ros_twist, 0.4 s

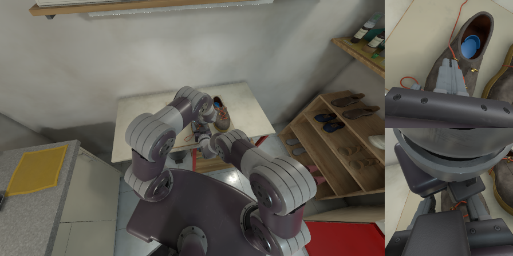R 469 154 1032, 81 51 -30, 53 -85 -1, 56. L 513 185 1018, 37 43 -82, 77 -64 1, 2. Base. Camera 7 25 1748, 50 18 -84, 34 -94 0

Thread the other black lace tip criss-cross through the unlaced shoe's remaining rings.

right_twist: {linear: {x: 0.067, y: 0.049, z: 0.032}, angular: {x: 0.00, y: 0.00, z: 0.00}}
right_gripper: {position: 0.056}
left_twist: {linear: {x: 0.020, y: 0.035, z: 0.025}, angular: {x: -0.10, y: 0.08, z: 0.27}}
left_gripper: {position: 0.000}
cmd_vel: {linear: {x: 0.000, y: 0.000}, angular: {z: 0.000}}
